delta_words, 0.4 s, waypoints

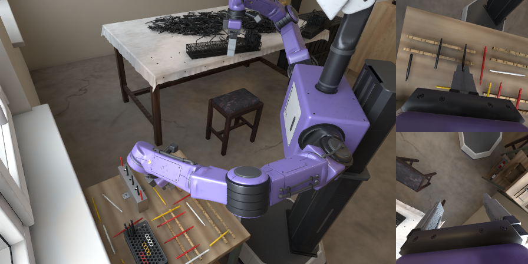R 161 453 1064, 0 100 0, -16 0 -99, 94. L -61 755 586, 34 91 24, 58 0 -81, 4. Camera 789, 3 65 76, 100 -4 0

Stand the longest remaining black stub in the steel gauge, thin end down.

R right 0 L left 33 up 47 tipnear 11 cw 4 tipleft 28 close 4
